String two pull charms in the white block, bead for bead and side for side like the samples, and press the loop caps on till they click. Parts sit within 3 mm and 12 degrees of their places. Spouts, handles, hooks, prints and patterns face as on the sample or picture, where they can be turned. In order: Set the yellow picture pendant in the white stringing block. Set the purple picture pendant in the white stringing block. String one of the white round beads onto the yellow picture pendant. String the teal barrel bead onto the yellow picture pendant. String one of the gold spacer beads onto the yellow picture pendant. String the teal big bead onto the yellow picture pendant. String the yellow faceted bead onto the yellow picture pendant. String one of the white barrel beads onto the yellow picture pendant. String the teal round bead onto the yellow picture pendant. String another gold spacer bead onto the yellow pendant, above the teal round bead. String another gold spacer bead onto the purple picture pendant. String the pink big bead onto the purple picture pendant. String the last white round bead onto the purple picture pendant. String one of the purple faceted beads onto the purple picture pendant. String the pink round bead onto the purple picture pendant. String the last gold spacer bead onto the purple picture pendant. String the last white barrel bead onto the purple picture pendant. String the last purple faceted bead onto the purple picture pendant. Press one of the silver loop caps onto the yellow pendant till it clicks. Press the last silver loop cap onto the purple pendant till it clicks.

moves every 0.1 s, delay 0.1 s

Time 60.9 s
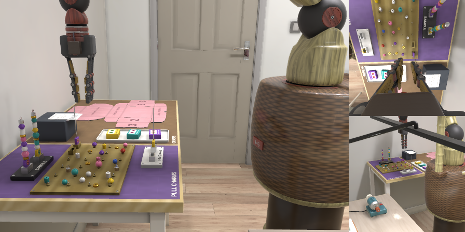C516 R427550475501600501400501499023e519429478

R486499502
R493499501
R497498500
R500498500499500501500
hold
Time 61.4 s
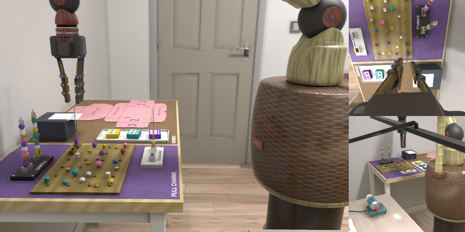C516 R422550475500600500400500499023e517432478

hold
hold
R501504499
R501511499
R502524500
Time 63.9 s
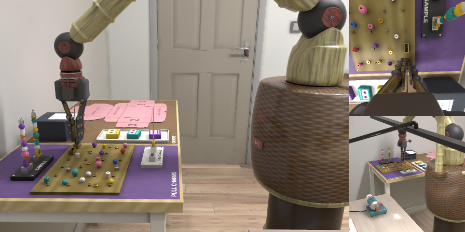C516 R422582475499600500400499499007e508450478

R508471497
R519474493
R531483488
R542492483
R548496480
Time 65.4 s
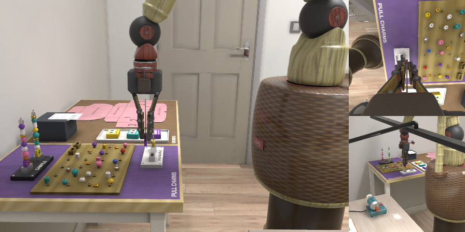C516 R483573452499600500400499499007e540415465

R508509498
R503507500
R501504501
R502503501
hold
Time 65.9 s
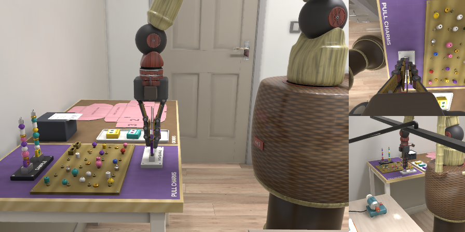C516 R485577451499600500400499499007e538417464

hold
R500498501
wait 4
R501499502
hold
hold
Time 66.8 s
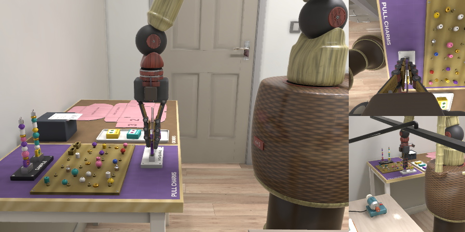C516 R485577451499600500400499499007e538418464

R500498501
hold
R501499500501500500500
R501500499502500500500
R501501499
R501502500
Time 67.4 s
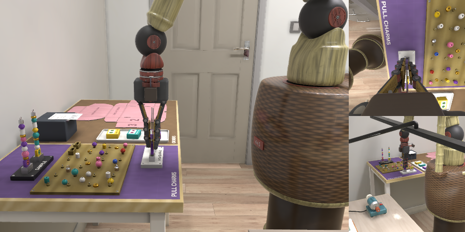C516 R485577451499600502400499499007e538418463

R500503501
R500503501
R500504501
R500505501
R500504501
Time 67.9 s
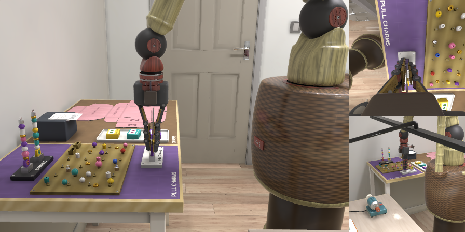C516 R485580450499600502400500499007e537420462

R500504501
R500503501
hold
hold
R500498501500500500500
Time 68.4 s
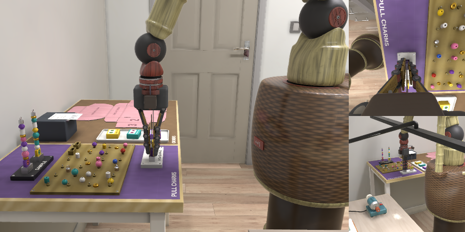C516 R484582450500600502400500499007e535421462

hold
hold
R501498501500500500516
hold
hold
hold
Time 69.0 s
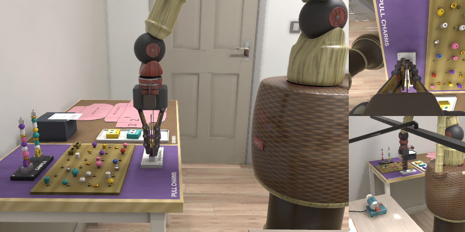C516 R484582450500600502400500499013e535421462

hold
hold
R500498498
R500497493
R500496487500503501500
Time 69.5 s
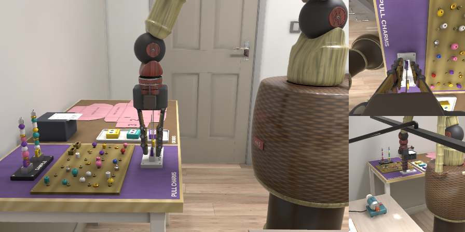C516 R484582450500600502400500499023e535421462

R501496483500507501500
R499496482500511500500
R496496484500515500500
R492497487499518500500
R489498490499519500500
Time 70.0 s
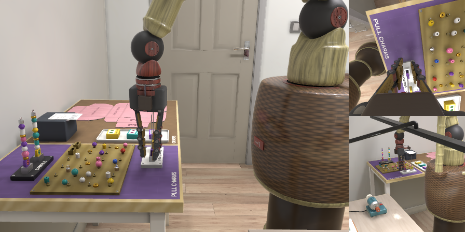C516 R482580440500600502402499521023e536422456

R487498491499519500500
R486498492500519501500
R485498494500519501500
R485499495500518501500
R484498496499518501500
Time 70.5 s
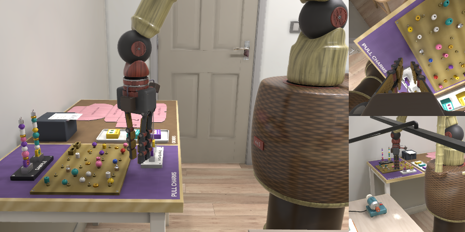C516 R475580436500600502415499553023e532425454

R485499496499519500500
R484499496500519500495
R484499495500518501500
R484498495500518501500
R485498496499519501500
